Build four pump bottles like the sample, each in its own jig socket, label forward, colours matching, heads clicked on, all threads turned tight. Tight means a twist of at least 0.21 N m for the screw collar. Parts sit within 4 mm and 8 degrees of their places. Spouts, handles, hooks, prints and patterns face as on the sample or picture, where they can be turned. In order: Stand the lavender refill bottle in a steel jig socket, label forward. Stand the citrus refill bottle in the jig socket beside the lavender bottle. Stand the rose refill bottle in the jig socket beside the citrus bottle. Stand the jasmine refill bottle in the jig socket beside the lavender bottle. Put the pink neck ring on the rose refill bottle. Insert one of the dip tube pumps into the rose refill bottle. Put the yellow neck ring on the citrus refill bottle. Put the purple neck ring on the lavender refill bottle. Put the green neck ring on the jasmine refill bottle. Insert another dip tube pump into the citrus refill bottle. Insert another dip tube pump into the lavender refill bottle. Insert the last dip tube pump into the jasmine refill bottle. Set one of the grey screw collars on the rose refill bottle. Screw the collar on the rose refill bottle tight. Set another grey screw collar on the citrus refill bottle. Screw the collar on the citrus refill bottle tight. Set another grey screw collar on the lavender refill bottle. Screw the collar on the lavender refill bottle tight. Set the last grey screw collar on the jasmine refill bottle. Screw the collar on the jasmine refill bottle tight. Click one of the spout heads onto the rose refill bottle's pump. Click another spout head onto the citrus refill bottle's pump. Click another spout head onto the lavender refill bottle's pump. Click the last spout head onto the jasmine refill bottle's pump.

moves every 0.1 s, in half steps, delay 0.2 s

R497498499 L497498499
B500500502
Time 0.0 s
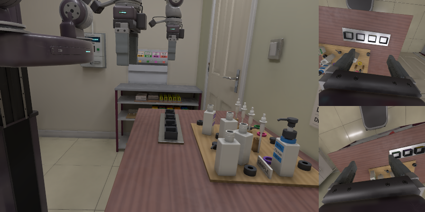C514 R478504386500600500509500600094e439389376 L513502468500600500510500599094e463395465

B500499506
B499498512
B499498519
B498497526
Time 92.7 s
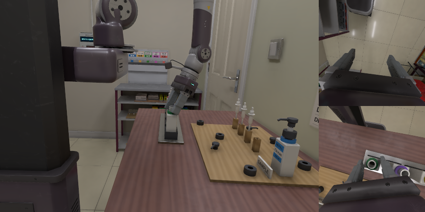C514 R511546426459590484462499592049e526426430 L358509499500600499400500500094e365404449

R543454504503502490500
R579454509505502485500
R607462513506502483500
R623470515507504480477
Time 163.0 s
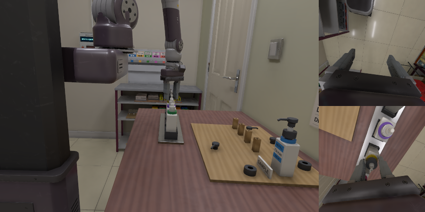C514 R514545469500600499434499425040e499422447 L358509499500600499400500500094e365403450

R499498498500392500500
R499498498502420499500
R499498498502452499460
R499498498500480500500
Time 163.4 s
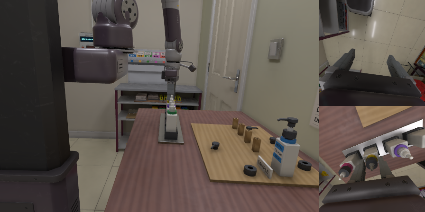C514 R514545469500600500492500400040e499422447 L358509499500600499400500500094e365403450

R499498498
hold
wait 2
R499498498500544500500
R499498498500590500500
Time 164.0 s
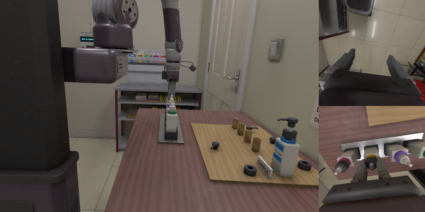C514 R514545469500600500501500400030e499422447 L358509499500600499400500500094e365403450

R499498498500606500500
R499498498500608500500
R499498498500608500500
R499498496500608500500
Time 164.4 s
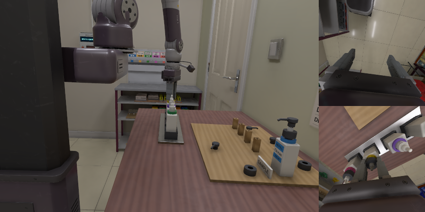C514 R514545469500600500442500418030e499422447 L358509499500600499400500500094e365403450

R499500496500608500500
R499500498500608500500
R499498498500608500500e494504496 Le498500501
R499498498500608500500
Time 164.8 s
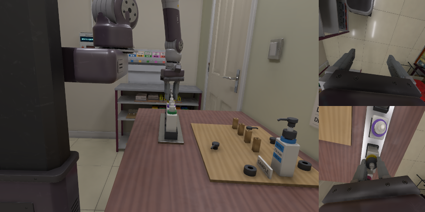C514 R514545469500600500401500485030e499422447 L358509499500600499400500500094e365403450

R499498496500608500500
R499498496500608500500
R499498498498608501500
R499500498498608501500
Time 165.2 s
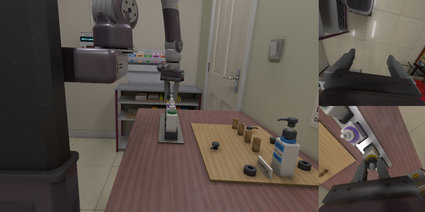C514 R514545469500600500421500561030e498423447 L358509499500600499400500500094e365403450

R499500496500608500500
R497498497500608500500
R497498497500608500500
R499498498500606500500
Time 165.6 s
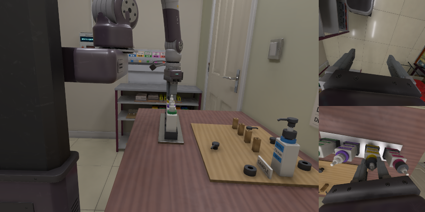C514 R514545469500600500500500600030e498423447 L358509499500600499400500500094e365403450

R499498498501586502500
R499498498501566502500
R497498499500550500500
R497498499500538500500
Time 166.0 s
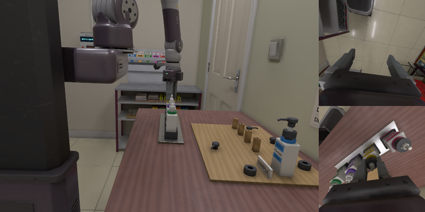C514 R514545469500600500557500582030e499423447 L358509499500600499400500500094e365403450

R497498499500534500500
R499498498501534502500
R499498496501536502500
R497498497500536500500
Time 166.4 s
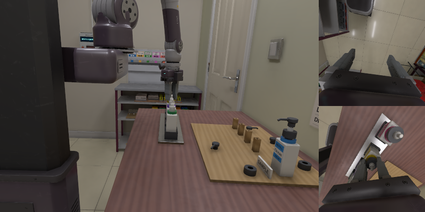C514 R514545469500600499578500562030e499423447 L358509499500600499400500500094e365403450

R497498497500536500500
R499498498500498500500
hold
hold
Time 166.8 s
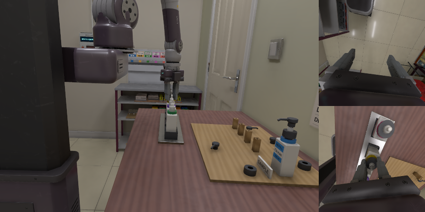C514 R514545469501600500590500543030e498423447 L358509499500600499400500500094e365403450

hold
hold
R499498498500498500514
hold
hold
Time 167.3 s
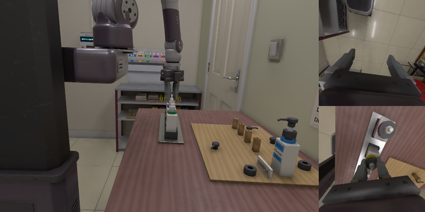C514 R514545469500600500587500549044e499423447 L358509499500600499400500500094e365403450

hold
R499496498
R499480498
R499458496
R502446484500494500500
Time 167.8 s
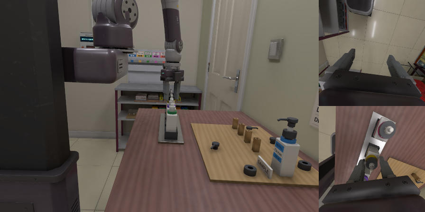C514 R514543469500600500587500550044e498421446 L358509499500600499400500500094e365403450

R511442470500484500500
R529454439500476500500
R544472407500470500500
R553490390498466501500
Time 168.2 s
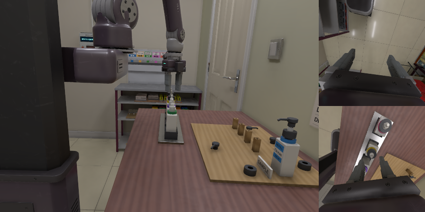C514 R518532459501600501579499561044e496413437 L358509499500600499400500500094e365403450

R556504382498464501500
R556514382498464501500
R554520383497464499500
R555524381497464499500
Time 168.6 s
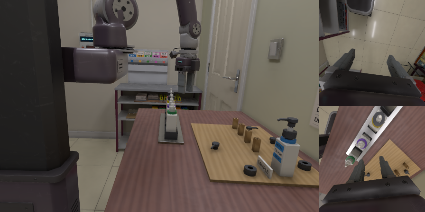C514 R529532438499600501563500577044e504411424 L358509499500600499400500500094e365403450

R554528381497464499500
R555532381497464499500
R554534383497464497500
R554536383499464496500
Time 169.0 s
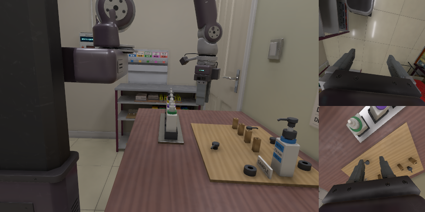C514 R543539411499600501538499593044e515417410 L358509499500600499400500500094e365403450

R553540386499464498500
R553544386497464499500
R550548389497464499500
R547552397497464499500
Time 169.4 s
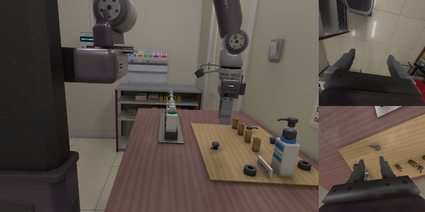C514 R553547390499600502515499599044e524427394 L358509499500600499400500500094e365403450

R542554407497468497500
R531550432497476497500
R516540459497482499500
R505526481
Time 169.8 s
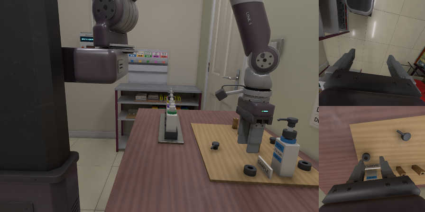C514 R563560371499600501491499600044e530440382 L358509499500600500400500500094e365403450

hold
R499500498
hold
hold
